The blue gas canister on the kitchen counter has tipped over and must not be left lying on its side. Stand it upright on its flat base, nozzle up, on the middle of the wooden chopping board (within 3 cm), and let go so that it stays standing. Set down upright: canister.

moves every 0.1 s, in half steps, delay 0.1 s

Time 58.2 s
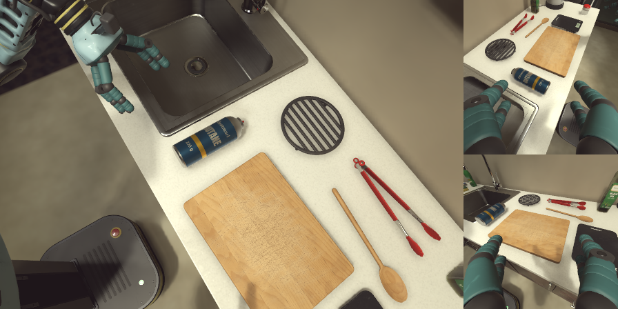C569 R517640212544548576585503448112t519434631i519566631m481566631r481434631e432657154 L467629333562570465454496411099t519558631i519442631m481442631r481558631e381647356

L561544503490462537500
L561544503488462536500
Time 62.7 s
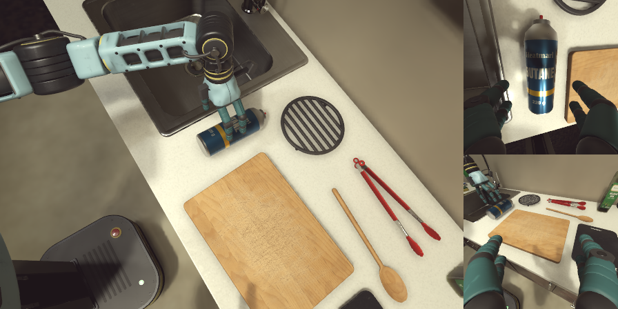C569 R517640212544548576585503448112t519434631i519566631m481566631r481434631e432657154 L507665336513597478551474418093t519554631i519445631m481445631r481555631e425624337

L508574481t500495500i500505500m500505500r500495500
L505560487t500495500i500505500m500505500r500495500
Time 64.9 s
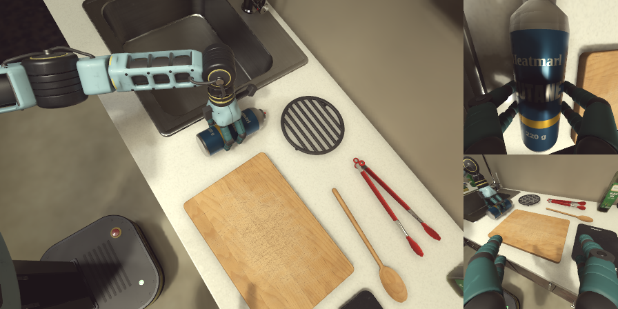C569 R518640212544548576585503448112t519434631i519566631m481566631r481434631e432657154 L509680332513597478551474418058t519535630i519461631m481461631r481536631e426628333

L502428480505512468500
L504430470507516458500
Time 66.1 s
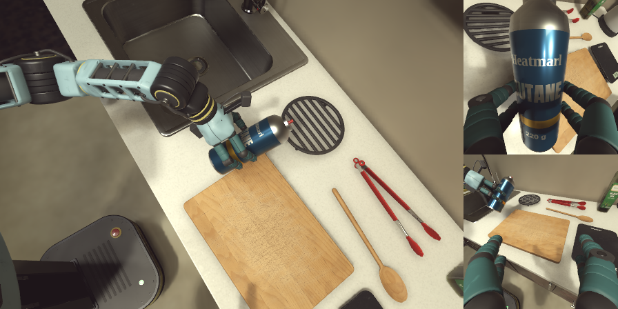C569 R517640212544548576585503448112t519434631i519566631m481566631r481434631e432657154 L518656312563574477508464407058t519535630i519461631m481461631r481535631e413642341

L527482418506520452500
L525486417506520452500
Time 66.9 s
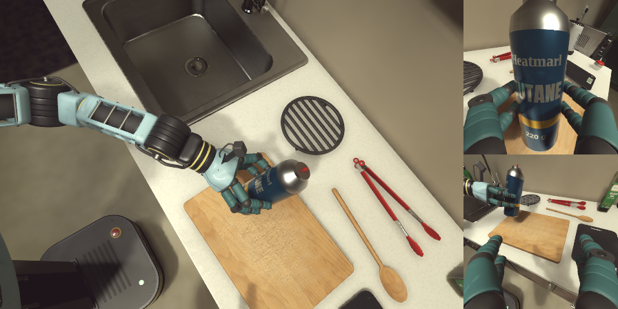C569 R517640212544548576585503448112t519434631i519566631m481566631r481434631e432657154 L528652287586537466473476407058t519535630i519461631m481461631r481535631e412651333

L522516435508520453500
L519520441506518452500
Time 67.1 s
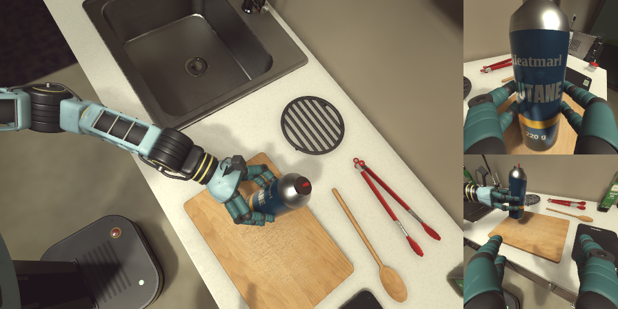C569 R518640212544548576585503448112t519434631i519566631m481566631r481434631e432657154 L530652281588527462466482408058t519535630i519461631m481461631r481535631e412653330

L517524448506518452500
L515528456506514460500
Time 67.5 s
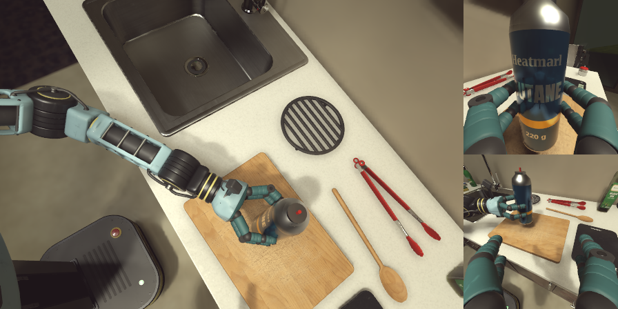C569 R518640212544548576585503448112t519434631i519566631m481566631r481434631e432657154 L534655271588507454454495411058t519535630i519461631m481461631r481535631e415651328

L502514488
L499504496
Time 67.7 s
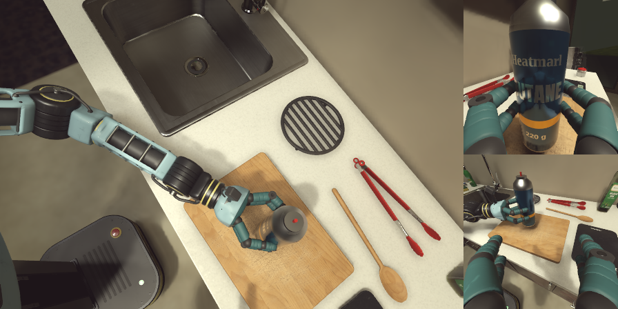C569 R518640212544548576585503448112t519434631i519566631m481566631r481434631e432657154 L535658269588502452452499412058t519535630i519461631m481461631r481535631e417650327

hold
hold
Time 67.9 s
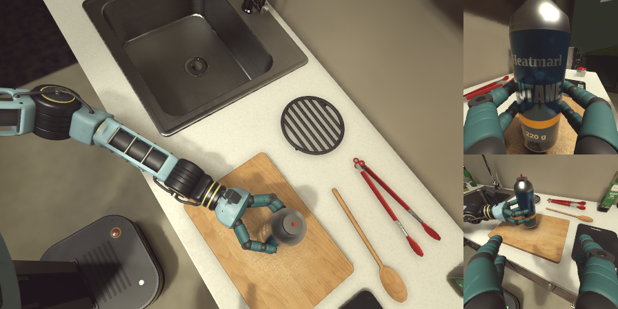C569 R518640212544548576585503448112t519434631i519566631m481566631r481434631e432657154 L535658268587501452452500413058t519535630i519461631m481461631r481535631e417649327

hold
hold
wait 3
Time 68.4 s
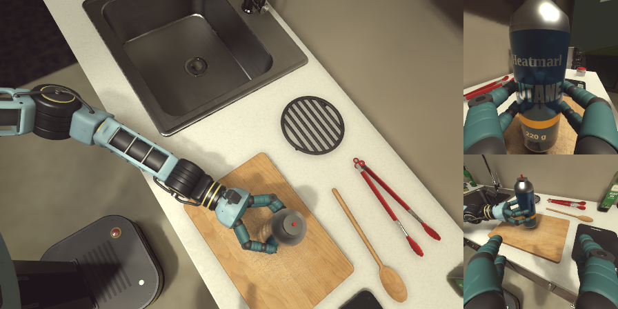C569 R518640212544548576585503448112t519434631i519566631m481566631r481434631e432657154 L535658268587501452452500413058t519535630i519461631m481461631r481535631e417649327

L494508499
L494520499
L495528497
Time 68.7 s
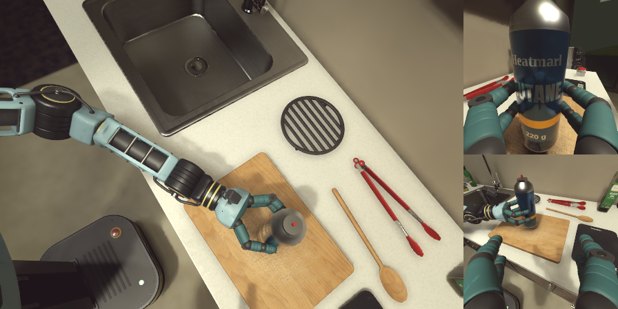C569 R518640212544548576585503448112t519434631i519566631m481566631r481434631e432657154 L535659268587501452452500413058t519535630i519461631m481461631r481535631e417649327

L494528499
L494524499
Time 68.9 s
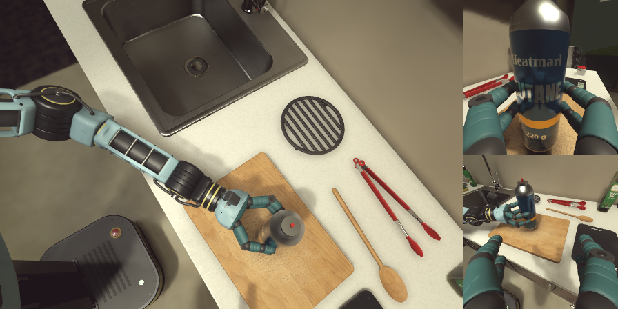C569 R518640212544548576585503448112t519434631i519566631m481566631r481434631e432657154 L535662268587501452452500413058t519535630i519461631m481461631r481535631e417649326

L496518501
L496512501
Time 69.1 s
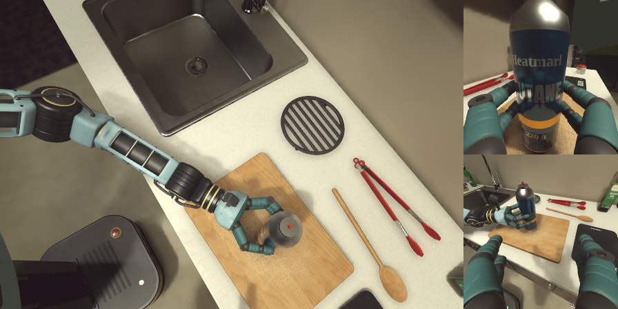C569 R518640212544548576585503448112t519434631i519566631m481566631r481434631e432657154 L535664268587501452452500413058t519535630i519461631m481461631r481535631e417650326

L496508499
hold
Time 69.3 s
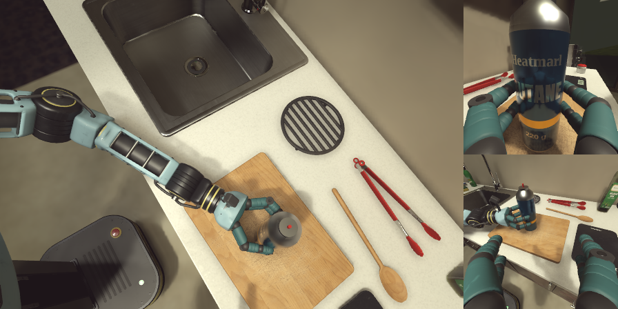C569 R518640212544548576585503448112t519434631i519566631m481566631r481434631e432657154 L535665268587501452452500413058t519535630i519461631m481461631r481535631e417650326

hold
hold
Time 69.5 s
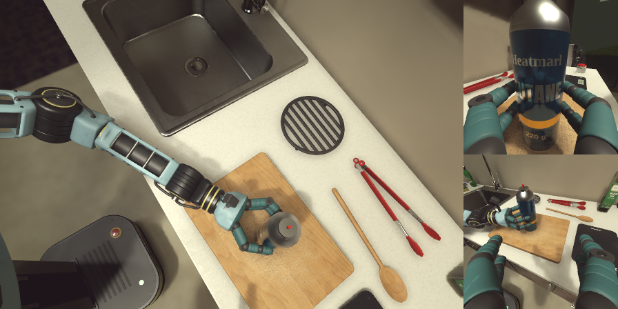C569 R517640212544548576585503448112t519434631i519566631m481566631r481434631e432657154 L535665268587501452452500413058t519535630i519461631m481461631r481535631e418650325

Lt500473493i500544485m500544485r500459485
L498498502t500491499i500516498m500516498r500485498
L498496502t500501500i500499500m500499500r500501500
L495496503t500503500i500497500m500497500r500503500
L481496510t500504500i500495500m500495500r500505500
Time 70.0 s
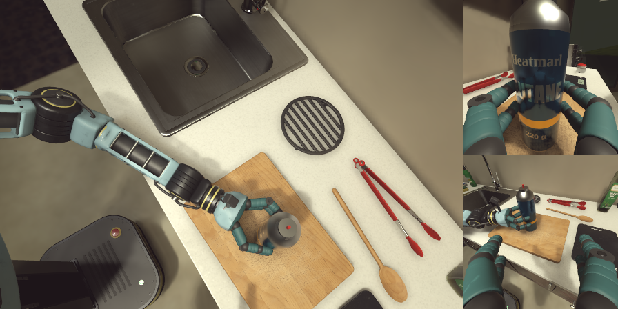C569 R517640212544548576585503448112t519434631i519566631m481566631r481434631e432657154 L535665268587501451451500413061t519537630i519460631m481460631r481537631e418650325

L465496519502500502500t500518500i500484500m500484500r500518500
R496498501 L447492528506500511500t500530499i500474499m500474499r500529499
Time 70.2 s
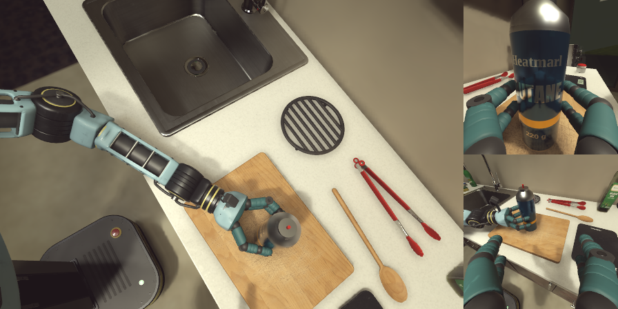C569 R518640212544548576585503448112t519434631i519566631m481566631r481434631e432657154 L534665268587501452451500413065t519539630i519458631m481458631r481539631e417650326

L438486532512500523500t500522500i500479499m500479499r500524499
L433482535518500530500t500512500i500488499m500488499r500514499
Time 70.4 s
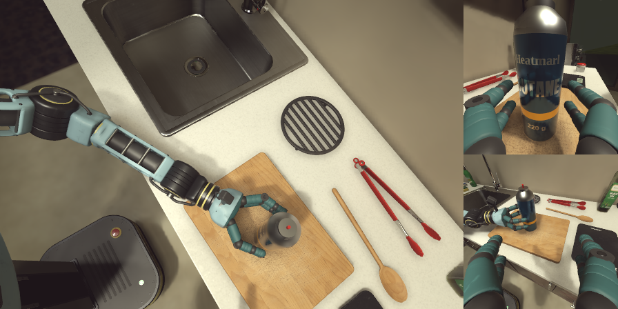C569 R518640212544548576585503448112t519434631i519566631m481566631r481434631e432657154 L531665270588503452452500412092t519554631i519446632m481446632r481552632e414652329

L433478537521500535500
L433474537521500537500
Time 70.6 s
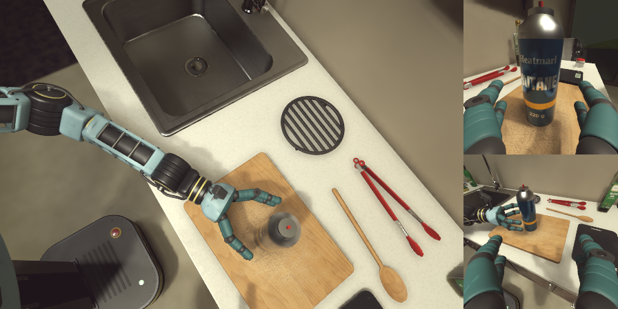C569 R517640212544548576585503448112t519434631i519566631m481566631r481434631e432657154 L526664273587511452452500412112t519565631i519435631m481435631r481565631e409655332

L435470535521500537500
L442470531518500532500
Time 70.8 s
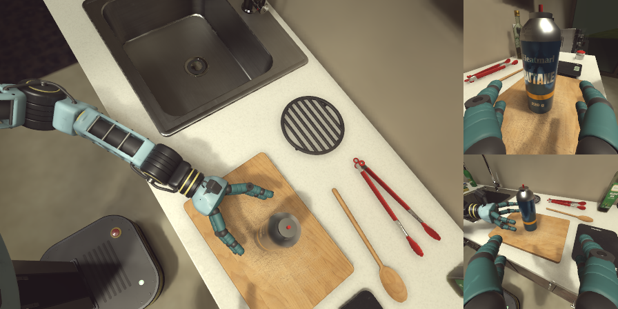C569 R517640212544548576585503448112t519434631i519566631m481566631r481434631e432657154 L521663275585523453452500412112t519566631i519434631m481434631r481566631e405655335

L452472527515500526500
L468480518510500519500
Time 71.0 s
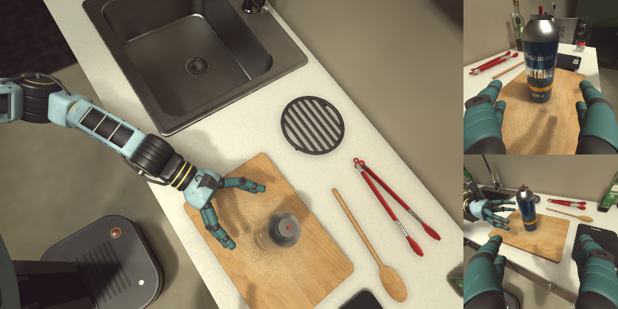C569 R517640212544548576585503448112t519434631i519566631m481566631r481434631e432657154 L516661278583533455452500412112t519566631i519434631m481434631r481566631e404654338

hold
L491494504503502505500
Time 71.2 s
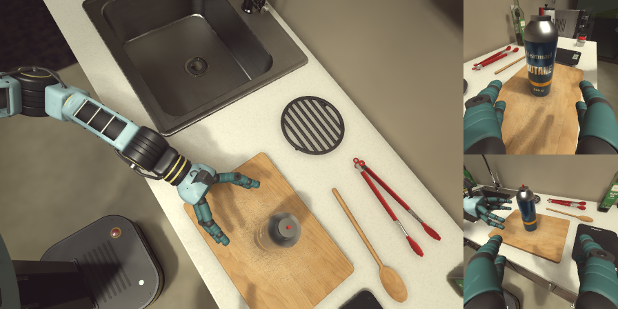C569 R517640212544548576585503448112t519434631i519566631m481566631r481434631e432657154 L513659280581539456452500412112t519566631i519434631m481434631r481566631e403652341

L496498501
hold
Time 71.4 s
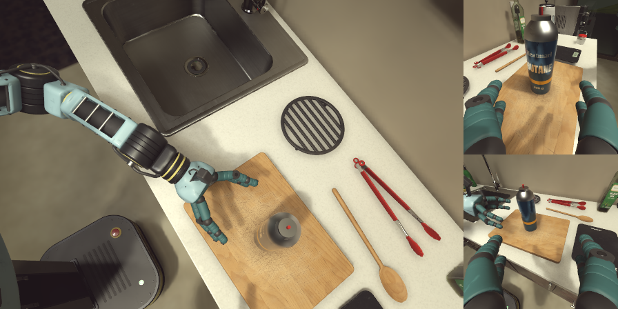C569 R517640212544548576585503448112t519434631i519566631m481566631r481434631e432657154 L513659280580541456452500412112t519566631i519434631m481434631r481566631e403651342

hold
hold
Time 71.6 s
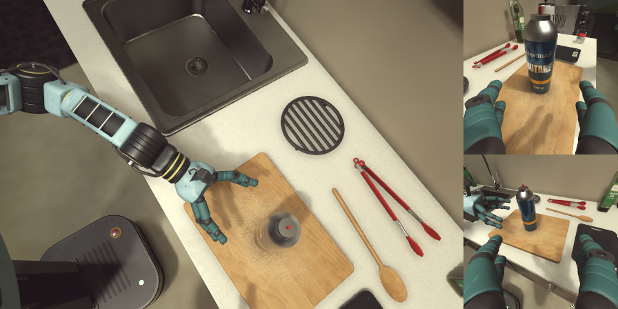C569 R517640212544548576585503448112t519434631i519566631m481566631r481434631e432657154 L513659280580541456451500413112t519566631i519434631m481434631r481566631e403651342

hold
hold
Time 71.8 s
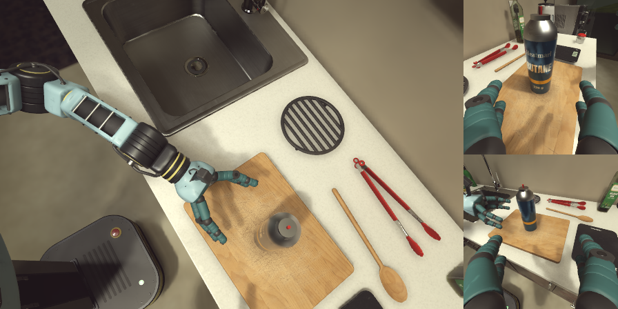C569 R517640212544548576585503448112t519434631i519566631m481566631r481434631e432657154 L513659280580541456451500413112t519566631i519434631m481434631r481566631e403651342

hold
hold
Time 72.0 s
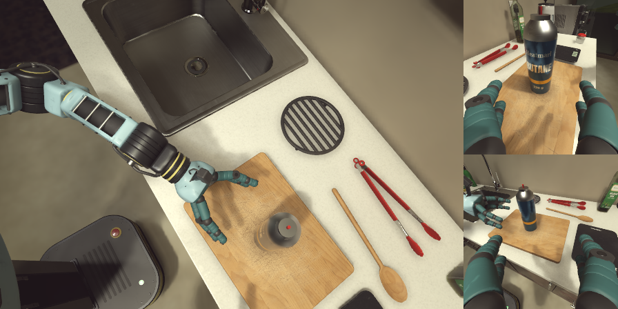C569 R517640212544548576585503448112t519434631i519566631m481566631r481434631e432657154 L513659280580541456451500413112t519566631i519434631m481434631r481566631e403651342

hold
hold
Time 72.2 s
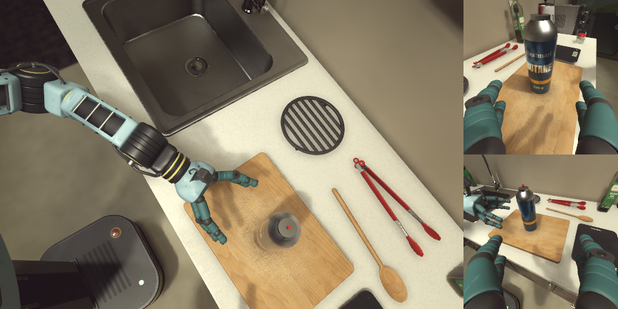C569 R517640212544548576585503448112t519434631i519566631m481566631r481434631e432657154 L513659280580541456451500413112t519566631i519434631m481434631r481566631e404651342

done
